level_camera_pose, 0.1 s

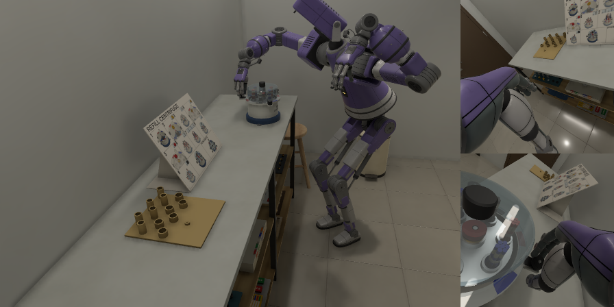R 30 590 1905, 0 100 -1, -42 -1 -91, 34, tips 15 25 124, 24 71 126, 7 79 127, -10 40 65. L 404 391 1308, 0 100 0, 75 0 66, 96, tips 15 12 123, 21 -106 124, 4 -106 125, -13 -107 122. Base. Camera 731, -3 45 89, 100 7 0
R507648726500600499458499409034t500500500i500500500m500500500r500500500 L601598577500600500575500566096t500500500i500500500m500500500r500500500 B500500500

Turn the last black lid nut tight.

R499648727500600500458500409026t501501500i499497500m499489498 L600598577500600500575500566096
